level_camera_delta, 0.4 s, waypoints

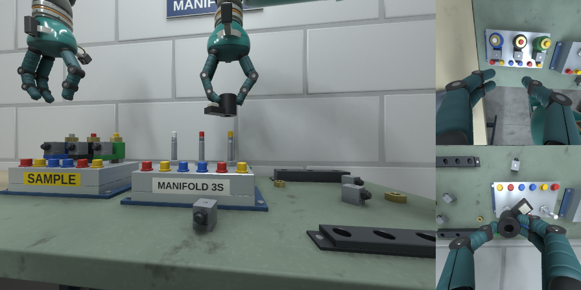R 22 -98 307, -1 100 -1, -100 -1 6, 29, tips 0 -24 145, 12 22 146, -12 23 146. L -357 -113 318, 1 100 0, 99 0 -10, 44, tips 0 32 146, 12 -30 147, -12 -30 147. Base. Head 6 0. Camera 104, 0 0 100, 100 0 0

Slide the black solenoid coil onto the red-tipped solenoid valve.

R448493517502413501485t500516494i500488496m500488496 L500500500500500500501t500500500i500500500m500500500 B500500500 E500500
